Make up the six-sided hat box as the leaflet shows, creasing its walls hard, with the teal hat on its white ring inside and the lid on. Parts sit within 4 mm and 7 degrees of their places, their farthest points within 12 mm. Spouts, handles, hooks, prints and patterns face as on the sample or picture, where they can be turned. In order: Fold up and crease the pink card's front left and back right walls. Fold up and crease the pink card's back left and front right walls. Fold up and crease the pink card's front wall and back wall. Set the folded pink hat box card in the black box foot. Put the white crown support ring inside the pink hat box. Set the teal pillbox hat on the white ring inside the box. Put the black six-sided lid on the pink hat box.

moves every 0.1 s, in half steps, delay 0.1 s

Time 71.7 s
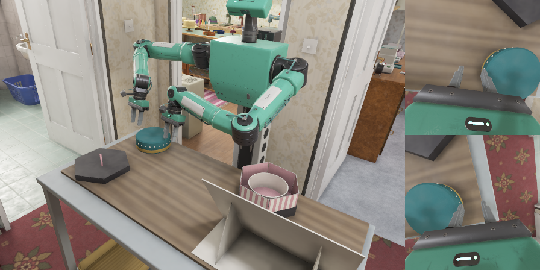C529 R416665581484597480424501565042e413592681 L464663540483597480424500565042e543621490

hold
R504498500 L506500499
hold
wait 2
R503504501 L503504501
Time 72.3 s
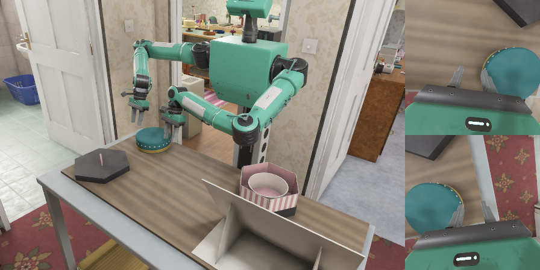C529 R417665580484597480424501565042e413592681 L464664540483597480424500565042e544621490

R503512501 L503512501
R504522500 L504524502
R504530500 L504532502
R506534499 L500534504
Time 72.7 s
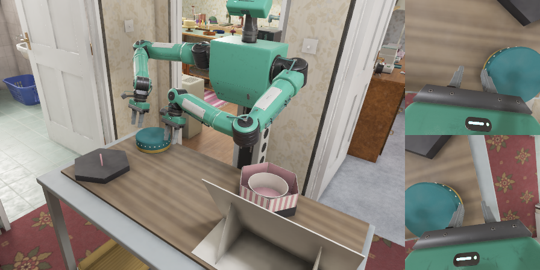C529 R417670580484597480424501565042e412593680 L465668540483597480424500565042e544623491

R510530497 L497528507
R512518493 L493518509
R514510492 L492510510
R515502491 L490502511
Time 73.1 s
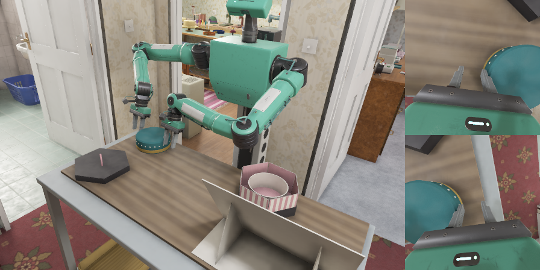C529 R418675579484597480424500565041e412595678 L463673541484597480424500565041e543625492

R517502490 L489500513
R516502488 L488500514
R516502488 L489500513
hold
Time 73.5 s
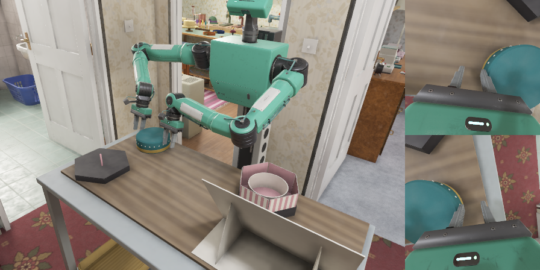C529 R419675579483597481425499566040e411596677 L462673542484597479423501564040e542625494

hold
L493500509
R510502494
R510500494
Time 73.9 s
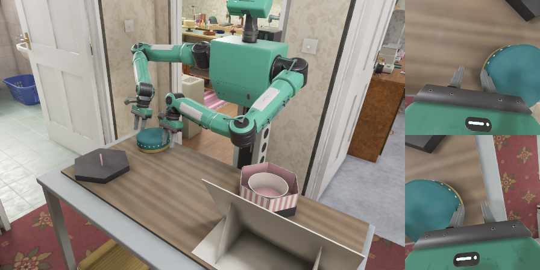C529 R420675578483597481424500565041e411596676 L462673543484597480424501565041e542625494

R512492493 L500492504
R514482489 L506482499
R522464482 L514464492
R531452477 L523450484
